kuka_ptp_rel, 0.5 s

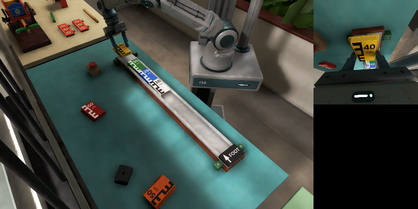R joints 77 55 -46 82 47 93 7, 1 -504 89, 41 34 -85, -64 77 0, 55. Torso joints 526. Base. Camera 998 -218 785, -65 -6 -75, -9 100 -1

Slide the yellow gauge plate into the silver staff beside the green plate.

PTP_REL {A1 0.96, A2 1.32, A3 0.33, A4 0.52, A5 0.26, A6 -1.18, A7 -2.16}
GRIP(44.9)
